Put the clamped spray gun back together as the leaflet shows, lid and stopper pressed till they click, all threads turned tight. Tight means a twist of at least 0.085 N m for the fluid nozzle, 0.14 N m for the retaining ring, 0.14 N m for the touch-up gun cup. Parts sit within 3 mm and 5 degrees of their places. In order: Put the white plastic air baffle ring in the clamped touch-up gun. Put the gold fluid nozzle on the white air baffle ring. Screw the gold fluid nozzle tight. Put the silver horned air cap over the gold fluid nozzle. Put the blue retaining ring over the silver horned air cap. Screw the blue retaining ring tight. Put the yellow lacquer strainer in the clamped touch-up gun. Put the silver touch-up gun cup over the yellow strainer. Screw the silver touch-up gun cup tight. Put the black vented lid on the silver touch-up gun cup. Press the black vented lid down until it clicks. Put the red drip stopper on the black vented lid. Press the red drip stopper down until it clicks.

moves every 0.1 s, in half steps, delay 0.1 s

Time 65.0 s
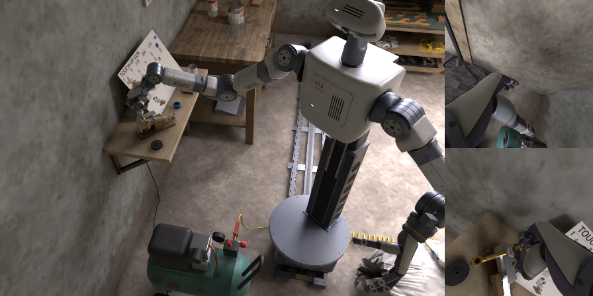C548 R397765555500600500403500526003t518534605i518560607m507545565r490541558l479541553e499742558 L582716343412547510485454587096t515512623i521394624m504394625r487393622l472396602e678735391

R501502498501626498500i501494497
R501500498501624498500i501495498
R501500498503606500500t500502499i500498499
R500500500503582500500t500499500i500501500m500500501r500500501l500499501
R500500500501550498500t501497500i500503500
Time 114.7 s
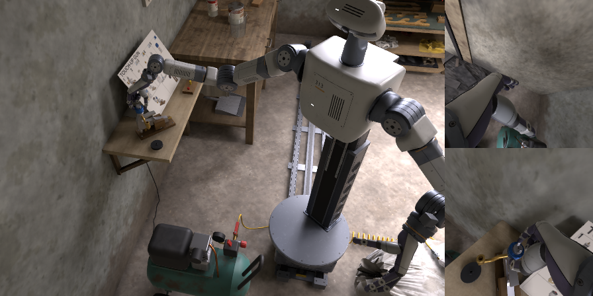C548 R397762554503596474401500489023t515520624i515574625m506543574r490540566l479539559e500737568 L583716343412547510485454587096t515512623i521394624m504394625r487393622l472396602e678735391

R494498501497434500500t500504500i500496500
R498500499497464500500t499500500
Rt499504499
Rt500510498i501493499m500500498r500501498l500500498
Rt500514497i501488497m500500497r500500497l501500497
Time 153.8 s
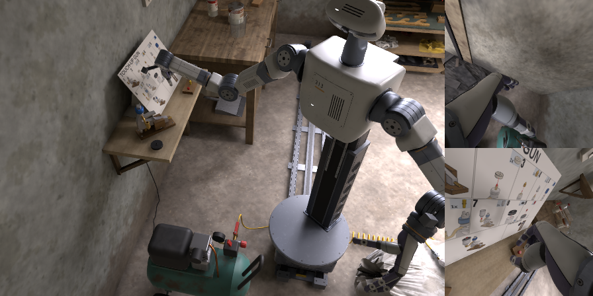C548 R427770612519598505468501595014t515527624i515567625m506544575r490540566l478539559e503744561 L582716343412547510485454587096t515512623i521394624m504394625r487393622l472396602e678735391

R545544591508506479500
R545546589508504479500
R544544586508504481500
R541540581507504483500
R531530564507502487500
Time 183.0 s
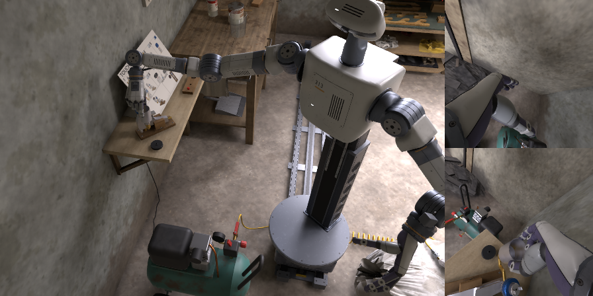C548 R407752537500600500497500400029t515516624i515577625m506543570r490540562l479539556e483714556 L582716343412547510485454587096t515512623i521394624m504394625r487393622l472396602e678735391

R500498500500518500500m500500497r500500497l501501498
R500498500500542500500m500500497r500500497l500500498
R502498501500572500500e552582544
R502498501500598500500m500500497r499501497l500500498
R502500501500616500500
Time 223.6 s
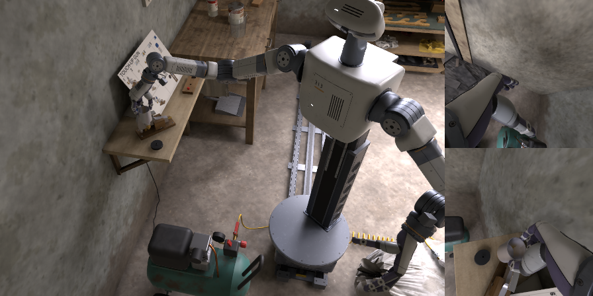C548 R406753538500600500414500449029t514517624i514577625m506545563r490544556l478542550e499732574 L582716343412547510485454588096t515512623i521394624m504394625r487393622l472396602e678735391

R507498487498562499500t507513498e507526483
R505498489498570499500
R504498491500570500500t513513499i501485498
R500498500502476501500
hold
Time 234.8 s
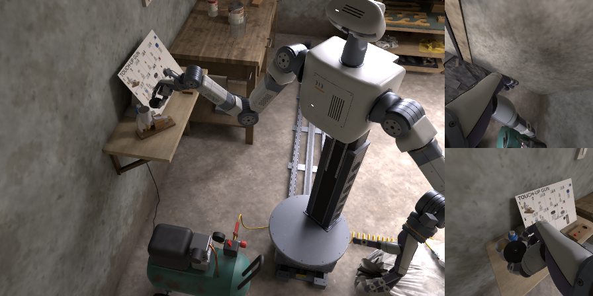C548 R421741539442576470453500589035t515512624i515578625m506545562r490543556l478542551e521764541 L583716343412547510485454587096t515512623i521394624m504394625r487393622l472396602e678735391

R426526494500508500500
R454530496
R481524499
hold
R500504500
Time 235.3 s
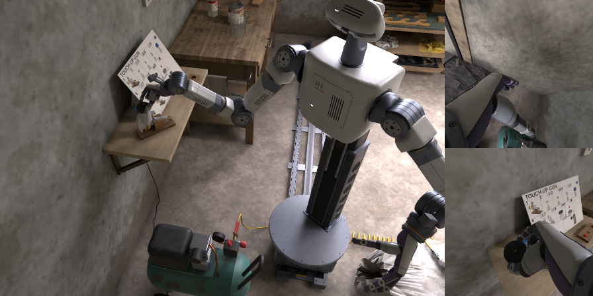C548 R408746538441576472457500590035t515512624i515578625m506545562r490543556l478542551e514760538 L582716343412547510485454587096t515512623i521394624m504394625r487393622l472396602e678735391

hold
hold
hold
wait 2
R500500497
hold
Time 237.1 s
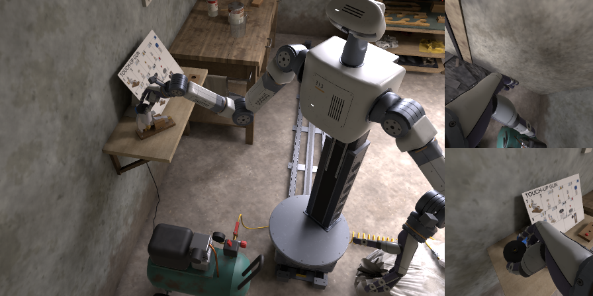C548 R408748538441576472457500590035t517512625i515579625m506545562r490543556l478542551e515760539 L583716343412547510485454587096t515512623i521394624m504394625r487393622l472396602e678735391

R498500499
Rt497513499
hold
hold
hold
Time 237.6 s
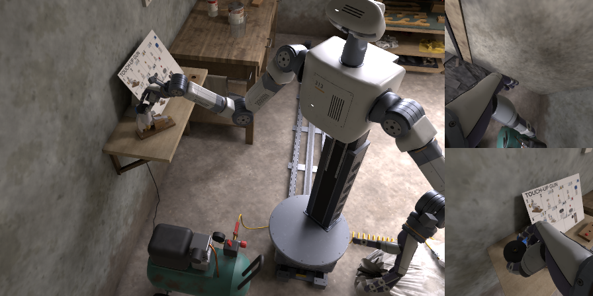C548 R408748538441576472457500590035t517512625i515579625m506545562r490543556l478542551e515760539 L582716343412547510485454587096t515512623i521394624m504394625r487393622l472396602e678735391

hold
hold
R498506499
R500510500
R500514500
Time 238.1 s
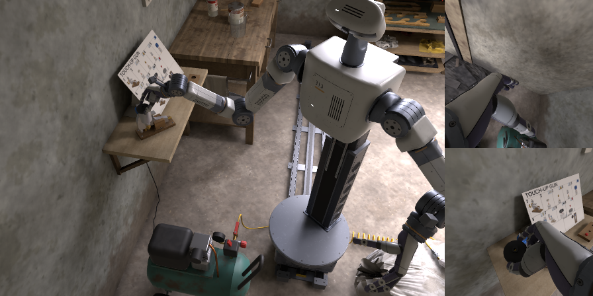C548 R408748538441576472457500590035t517512625i515579625m506545562r490543556l478542551e515760539 L583716343412547510485454587096t515512623i521394624m504394625r487393622l472396602e678735391

R498518499
R497500500t496512499i501488499
hold
R497498500
hold
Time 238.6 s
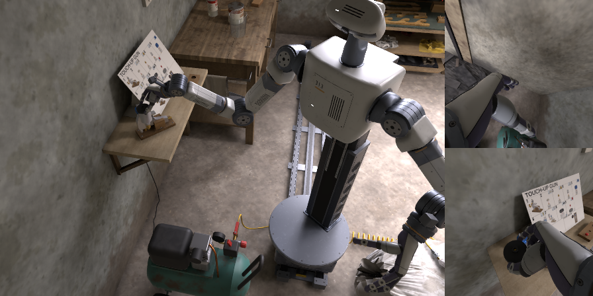C548 R408748538441576472457500590035t515512625i515579625m506545562r490543556l478542551e515761538 L582716343412547510485454587096t515512623i521394624m504394625r487393622l472396602e678735391

hold
R500502500
hold
R500498500
R500494500
hold
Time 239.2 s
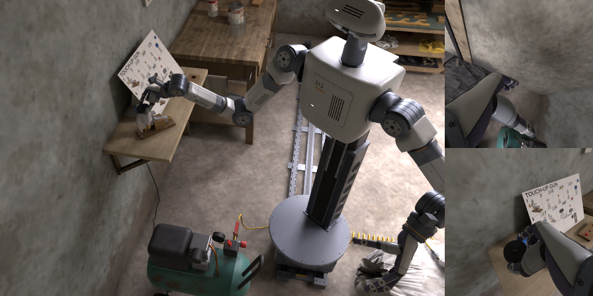C548 R408748538441576472457500590035t515512625i515579625m506545562r490543556l478542551e515761538 L582716343412547510485454587096t515512623i521394624m504394625r487393622l472396602e678735391

hold
R500498500t502513499
hold
hold
hold
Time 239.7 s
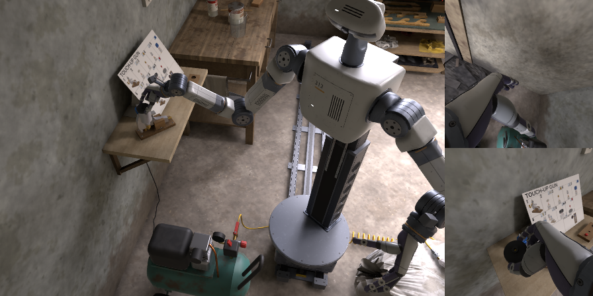C548 R408748538441576472457500590035t514512625i515579625m506545562r490543556l478542551e514760538 L582716343412547510485454587096t515512623i521394624m504394625r487393622l472396602e678735391

R500504497
R500508497
R500510497501500498500
R500510500
R500510500
R500508500
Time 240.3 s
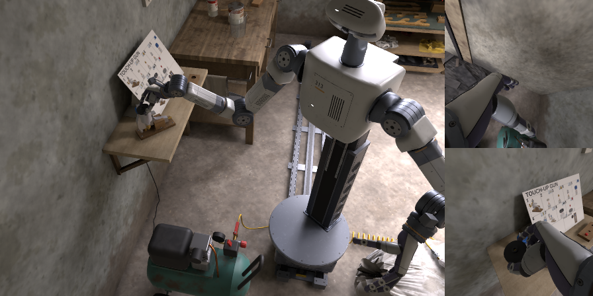C548 R408749538441576473457500590035t515512625i515579625m506545562r490543556l478542551e515761538 L582716343412547510485454587096t515512623i521394624m504394625r487393622l472396602e678735391

R500508500
hold
R497502500
R498500499
hold
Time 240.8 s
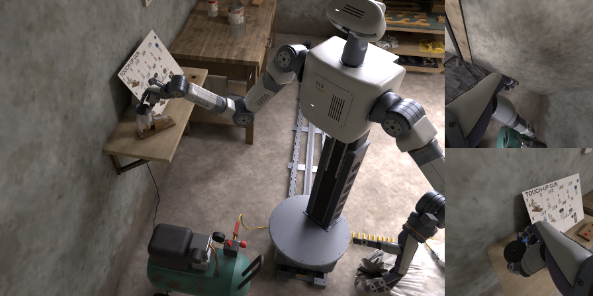C548 R408749538441576473457500590035t516512625i516579625m506545562r490543556l478542551e515761538 L583716343412547510485454587096t515512623i521394624m504394625r487393622l472396602e678735391

hold
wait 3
R500506500
R500510500
R500512500
hold
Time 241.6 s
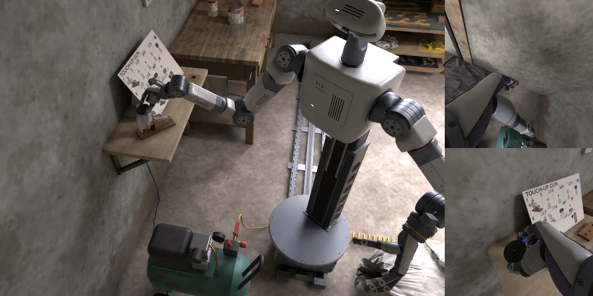C548 R408749538441576473457500590035t515512625i516579625m506545562r490543556l478542551e515761538 L583716343412547510485454587096t515512623i521394624m504394625r487393622l472396602e678735391

hold
Rt501512499i500489499
R498502499t500506500i500495500
R500502500t500499500i500501500
Rt500497500i500502500
Rt500496500i500504500
Rt500494500i500506500m500499503r500498502l500499501
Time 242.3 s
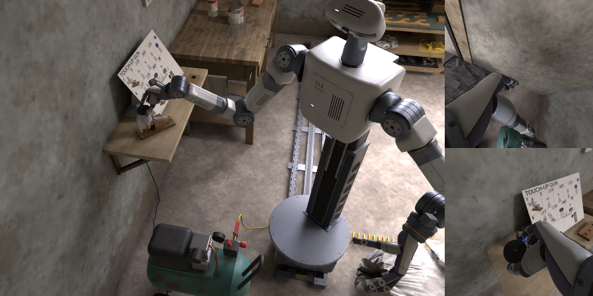C548 R408750538442576473457500590038t515510625i515581626m506545562r490543556l478542551e516761538 L582716343412547510485454587096t515512623i521394624m504394625r487393622l472396602e678735391

Rt500497500m500498507r500499504l501497503
Rm500499508r500498507l501498505
Rm500499507
R500496500m500500505r500500504l500500502
R498484499r500500502l500500502
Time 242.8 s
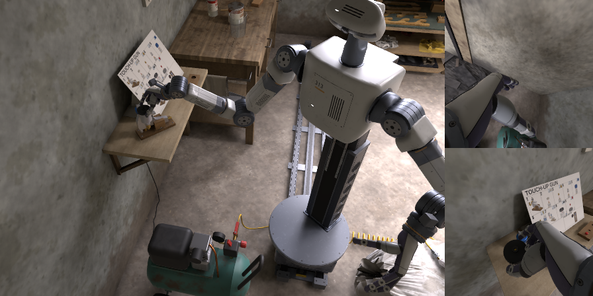C548 R408750538442576473457500590044t515506625i515587626m506543571r490541562l479539556e516761538 L582716343412547510485454587096t515512623i521394624m504394625r487393622l472396602e678735391

R498474499t500505500i500495500m500500502r500499503l500500504
R498478499t500510500i500489500
R500490500t500510500i499489500
Rt500510500i500488500
Rt500509500i500495500
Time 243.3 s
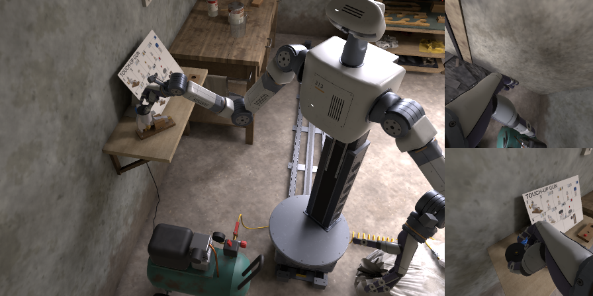C548 R408747538442576473457500590030t515515625i515576626m506543574r490540566l478539560e514760538 L582716343412547510485454587096t515512623i521394624m504394625r487393622l472396602e678735391

Rt500508500i500494500
Rt500502499i500494499l501500499
Rt501506498i501488498m500500498r500501498l501500497
R500502500t501511497i502485496m500500497r500500497
R500508500t501512498m500500497r500500497
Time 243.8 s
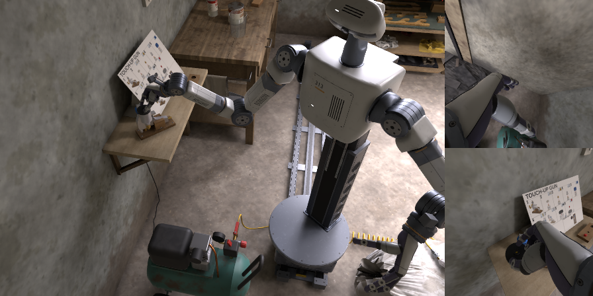C548 R408747538442576472457500590017t515522624i516564624m507543573r490540565l479539558e514760538 L582716343412547510485454587096t515512623i521394624m504394625r487393622l472396602e678735391

R499514502t500502501i499508502m500500502r500500502l500500502
R498520503i498512503m500500502r500500502l500500502
R498526503i498515503
R498532503i498514502m500501501r500500501l500500501
R498538503i497515503
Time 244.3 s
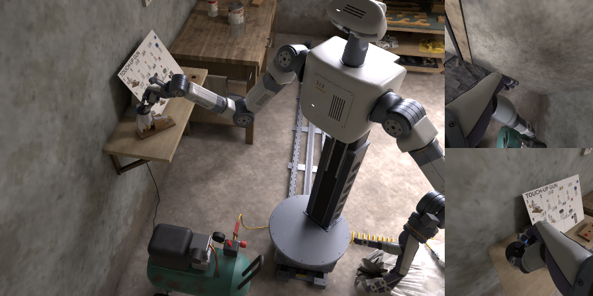C548 R408748537440575472457499590013t516524625i517561624m507543573r490540565l479539559e515761538 L583716343412546510486454587096t515512623i521394624m504394625r487393622l472396602e678735391

R495544504t497500500i496516503
R494548505i496517503
R494550505i495519503
Rt496500500i495520503
Ri494522502
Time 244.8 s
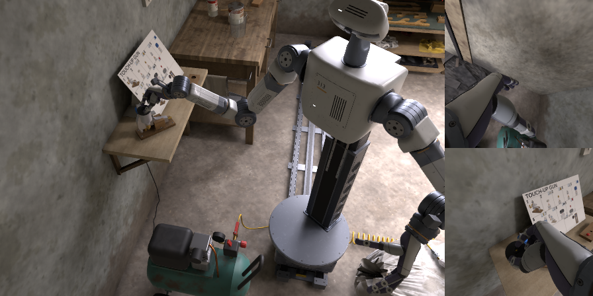C548 R409748537438574472457498590013t517525625i517562624m507544574r490540566l479539560e516762538 L584717342412546510486453587096t515512623i521394624m504394625r487393622l472396602e678735391

Rt495499499i494523502
Rt494499499i493524502
R493542507t494490499i493533500
R491526509t494489500i492535500
R491510509t494487500i492537499
R490492510t498493500i491536498e480488503
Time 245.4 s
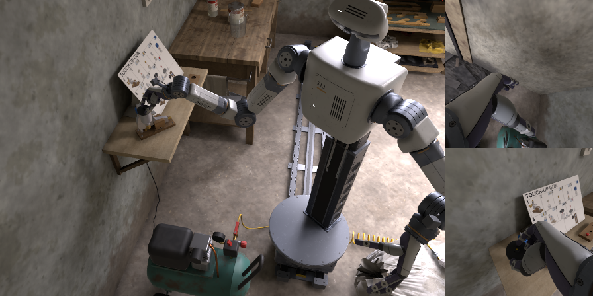C548 R409747536439575473457498590025t512518624i516572625m507544574r490540566l479539560e516762537 L584717342412546510486453587096t515512623i521394624m504394625r487393622l472396602e678735391

R490476507t502500500i495516497e478484504
R498456503t504504500i503485501
R505464496i504477502
R505480496i504481502
hold
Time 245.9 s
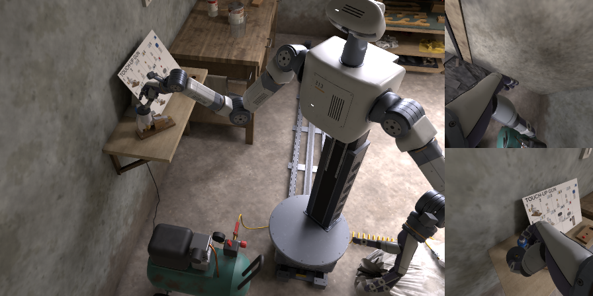C548 R408742538441576473457500590031t515517624i514582625m507544574r490540566l479539560e512758538 L583716343412547510485454587096t515512623i521394624m504394625r487393622l472396602e678735391

hold
hold
Ri500499500
hold
hold
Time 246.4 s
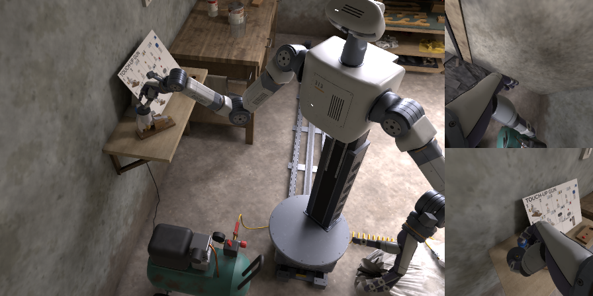C548 R408742538441576473457500590028t515517624i515577626m507544574r490540566l479539560e511758537 L582716343412547510485454587096t515512623i521394624m504394625r487393622l472396602e678735391

R501502498
hold
hold
hold
hold
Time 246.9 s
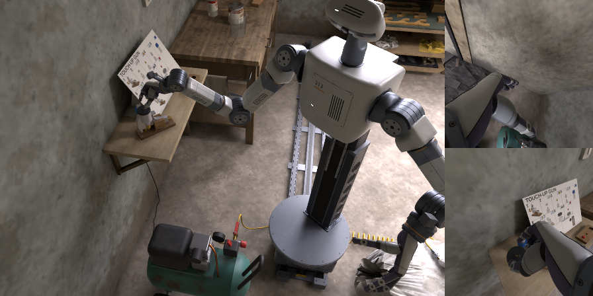C548 R408742538442576473457500590028t515517624i515576626m507544574r490540566l479539560e511758537 L582716343412547510485454587096t515512623i521394624m504394625r487393622l472396602e678735391

Rt500497501i500504500
Rt500488502i500514501
Rt500478501i500523500
Rt500475499i500524498
Rt500482497i500516497
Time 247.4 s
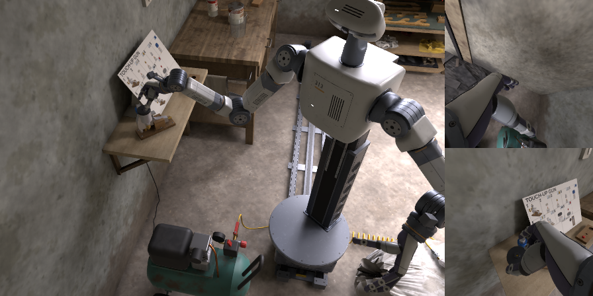C548 R408742538442576473457500590053t515501626i515595627m507544574r490540566l479539560e511758537 L582716343412547510485454587096t515512623i521394624m504394625r487393622l472396602e678735391

hold
hold
hold
R507508517500504497500t500510502i500495502
R515518538500506493500t500516500i500489502
R525532565502512487500t500516498i500487501
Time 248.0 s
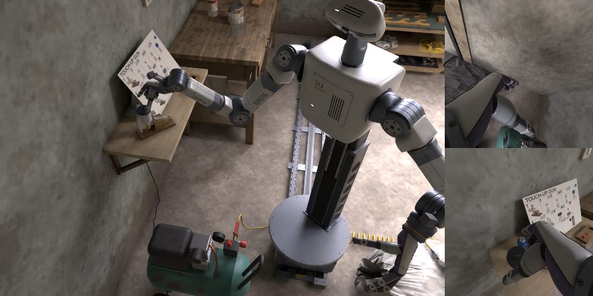C548 R408742538442577473458500591070t515490623i515605624m507544574r490540566l479539560e512758538 L582716343412547510485454587096t515512623i521394624m504394625r487393622l472396602e678735391

R531540584503514482500t500511494i500487497
R536546594502518480500t501510487i500490491e516506539
R538548598502518477500t501510485i501487482
R539550600504520478500t501512488i501489485
R538550598504518478500t501513494i501490491
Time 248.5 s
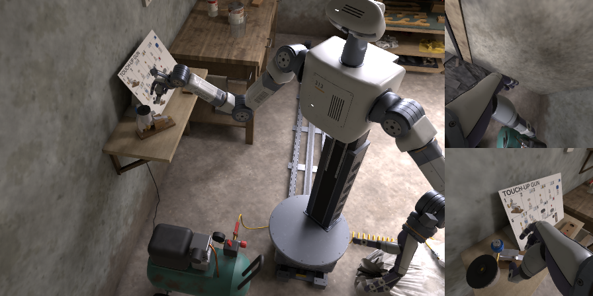C548 R416752558450585481469504595036t516512613i515583617m507544574r490540566l479539560e515760545 L582716343412547510485454587096t515512623i521394624m504394625r487393622l472396602e678735391

R538550598504520478500i501490498
R538550601502520477500t500504499i500495500
R538550601504518478500i501495500e511496543
R538550601504518478500t500499500i500497500e512494545
R538550598504518478500
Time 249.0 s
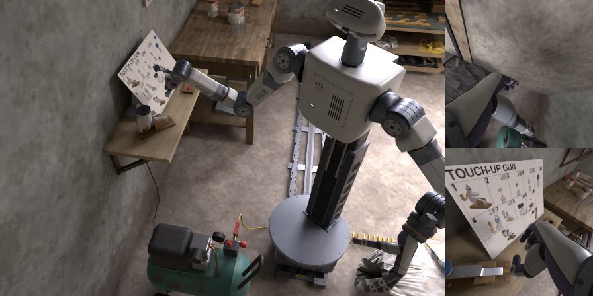C548 R426764582465593489485506599018t517524606i517570608m507544574r490540566l479539560e519760553 L582716343412547510485454587096t515512623i521394624m504394625r487393622l472396602e678735391

R538550601504520478500t500499500i500499500
R537550600504520478500t500502499i500497499m500500499r500500499l500500499
R537550600504518478500t500503500i500500501m500500501r499500500l501500500
R537552600504518478500t500503499i500497499m499500500r500500499l500500499
R538550601504518478500t501501500i500501500m500500501r500500501l500500501
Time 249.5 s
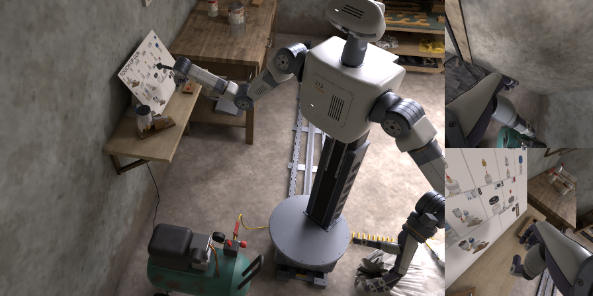C548 R436777607481598495502505600015t517525606i517566607m507544573r490540566l479539559e520758562 L582716343412547510485454587096t515512623i521394624m504394625r487393622l472396602e678735391

R536548597505518479500i500501500
R535544589504518481500t500500501e491472540
R528538571503514485500
R518524550503510490500
R509512526
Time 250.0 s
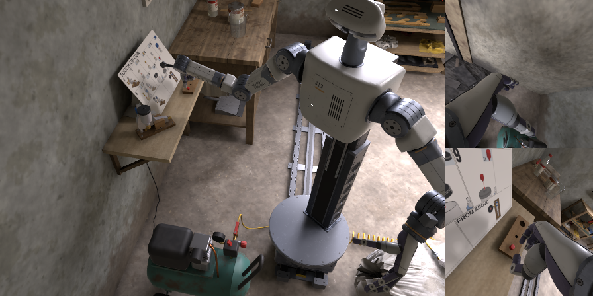C548 R445788629497600499517501599014t517526607i517567608m507544574r490540566l478539560e518752572 L582716343412547510485454587096t515512623i521394624m504394625r487393622l472396602e678735391

hold
hold
hold
hold
hold
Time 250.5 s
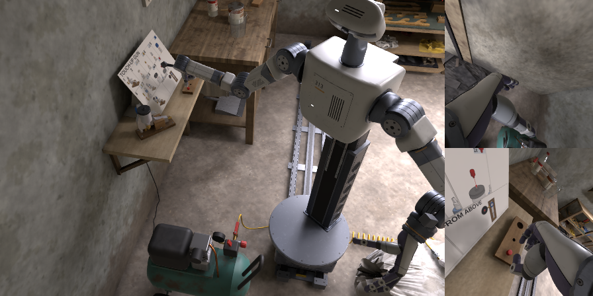C548 R446790633500600500519500598014t517526607i517567608m507544574r490540566l478539560e517750573 L582716343412547510485454587096t515512623i521394624m504394625r487393622l472396602e678735391

R500502500
R499502502
hold
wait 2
R498518499
R498536499
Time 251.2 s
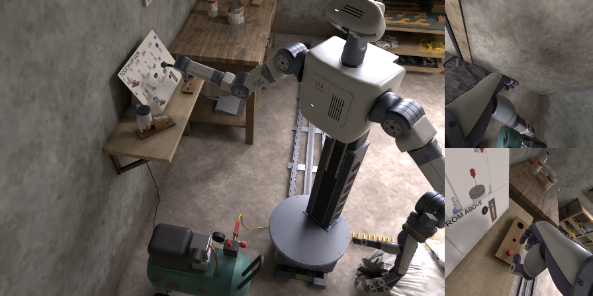C548 R446790633500600500519500598014t517526607i517567608m507544574r490540566l478539560e517750573 L582716343412547510485454587096t515512623i521394624m504394625r487393622l472396602e678735391

R500544500498500499500
R500538500
R500530500
R500526500
R500514500
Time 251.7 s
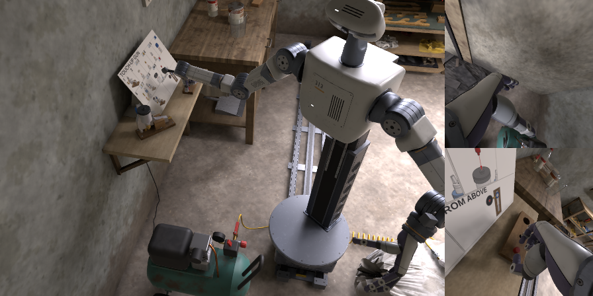C548 R446799633500600499519501598014t517526607i517567608m507544574r490540566l478539560e517751572 L582716343412547510485454587096t515512623i521394624m504394625r487393622l472396602e678735391

hold
hold
Rt500505500i500495500
hold
Ri501495500
Ri501495500
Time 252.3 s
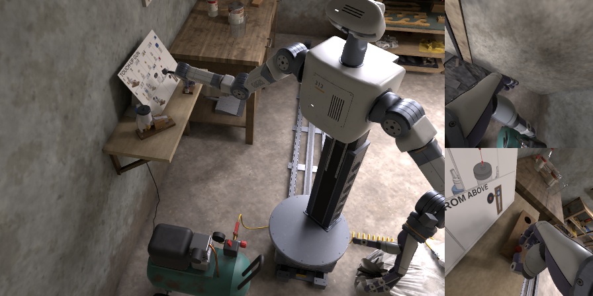C548 R446800633500600500519500598009t517530607i518564608m507544574r490540566l478539560e517751572 L582716343412547510485454587096t515512623i521394624m504394625r487393622l472396602e678735391

Ri501495500
Rt500497500i500495500
Ri500495500
Ri500495500
Rt500500499i500499500
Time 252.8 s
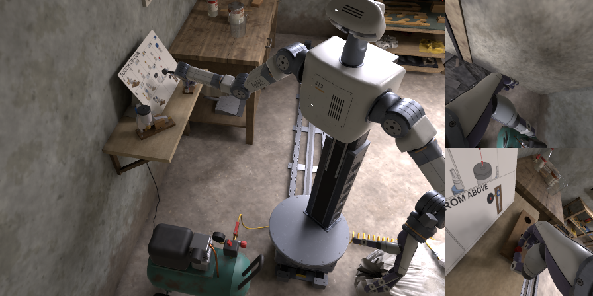C548 R446800633500600500519500598006t517529607i518558608m507544574r490540566l478539560e517751572 L582716343412547510485454587096t515512623i521394624m504394625r487393622l472396602e678735391

Rt501504498i501498498m500500499r500500499l500500499
Rt501507498i501496497m500500497r500500497l501500497
Rt501508497i501494496
Rt500505498m500500497r500500497
Rt500506498i501492496m500500497r500500497l501500497
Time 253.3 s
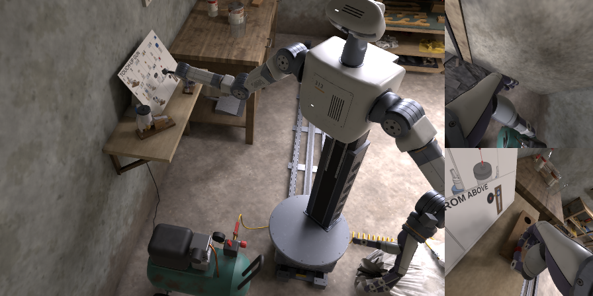C548 R446800633500600500519500598003t518532606i519556608m507544572r490540564l479539558e517751572 L582716343412547510485454587096t515512623i521394624m504394625r487393622l472396602e678735391

Rm500500497r500500497
Rm500500497r500500497
Rm500500497r500500497l500500498
R500500500t500506496i502489494m500500497l500500498
R500488500t500512494i503485491m500500497r500501498l500501498
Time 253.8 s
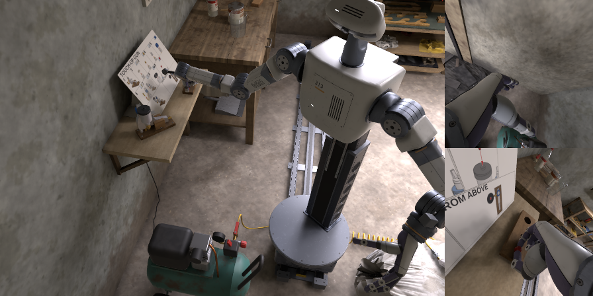C548 R446800633500600500519500598003t518533607i518557608m507544568r490540560l479539555e517751572 L582716343412547510485454587096t515512623i521394624m504394625r487393622l472396602e678735391

R498474496t501513492i504484489m500500497r500501498
R493464485500494500500t501515492i504482489l500501499
R486460468500486500500m500501498r499501498l500501499
R476458444503478500500l500501499
R469452423503470500500
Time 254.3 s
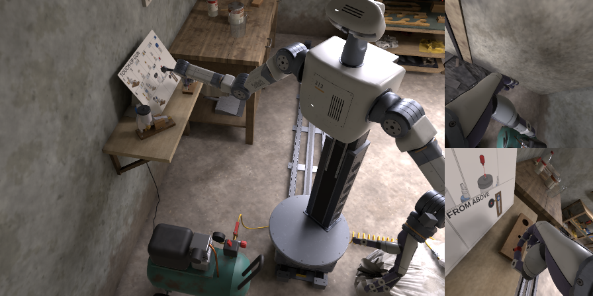C548 R445794630500600500515500599002t518533607i518556609m507544564r490541557l479541552e517752571 L582716343412547510485454587096t515512623i521394624m504394625r487393622l472396602e678735391

R464448410500464500500i504483488r500502499l500501499
R462444406500462500500e506512485
R460444405500462500500e501506488
R462446409500462500500
R462446409499462502500
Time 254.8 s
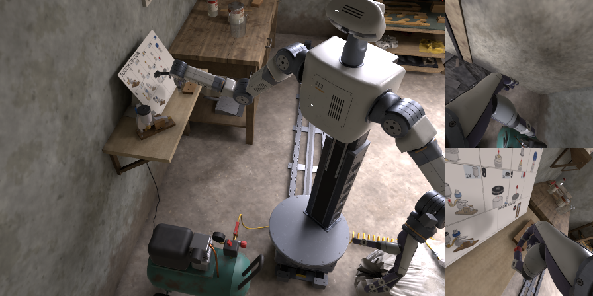C548 R436782609500600502487498599003t518533607i518556609m507545563r490543556l478542551e519755567 L582716343412547510485454587096t515512623i521394624m504394625r487393622l472396602e678735391

R462444406499462502500
R460444405500462500500
R462444406500462500500
R462444406502462501500
R462446406500462503500
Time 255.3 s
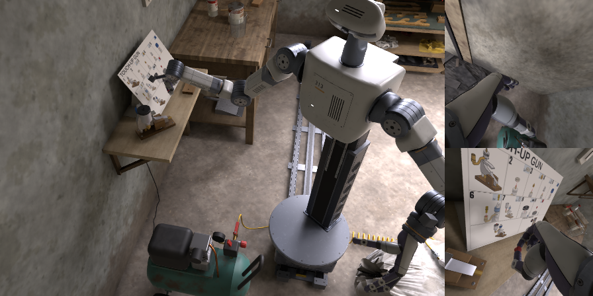C548 R427768587499600502456498590003t518533607i518556609m507545563r490543556l478542551e515754563 L582716343412547510485454587096t515512623i521394624m504394625r487393622l472396602e678735391

R462446406500462500500e468480487
R460444408500462500500
R460442408500462500500
R462444406499462502500
R462448406499462502500
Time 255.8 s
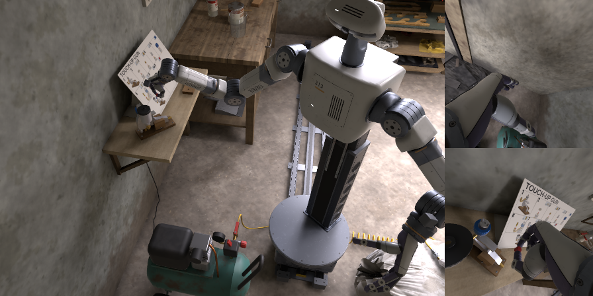C548 R417755564498600502430497571003t518533607i518556609m507545563r490543556l478542551e506749559 L582716343412547510485454587096t515512623i521394624m504394625r487393622l472396602e678735391

R462452406502462501500
R462468412502466501500
R467486420500470500500
R478508445499480502500
R489518470499490502500
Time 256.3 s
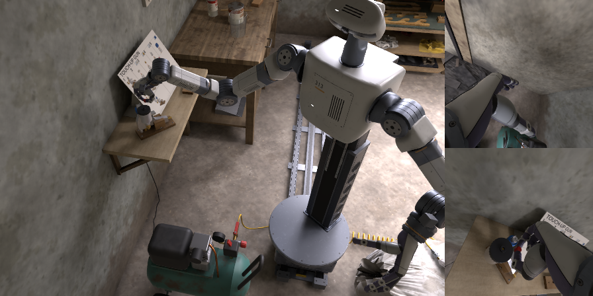C548 R408745542497600503412496548003t518533607i518556609m507545563r490543556l478542551e498743551 L582716343412547510485454587096t515512623i521394624m504394625r487393622l472396602e678735391

R497516490
hold
hold
hold
hold
R500502500
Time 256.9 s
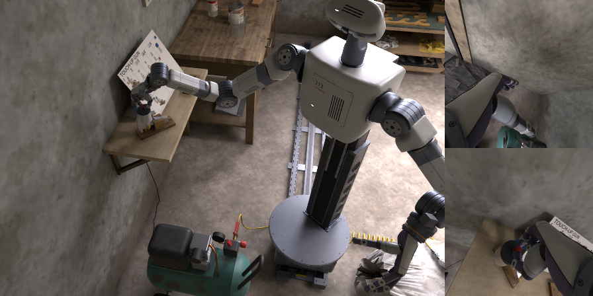C548 R407748538496600502410496544003t518533607i518556609m507545563r490543556l478542551e498744549 L582716343412547510485454587096t515512623i521394624m504394625r487393622l472396602e678735391

R499504502
R499508502
R500510500
R500510500
R500500500
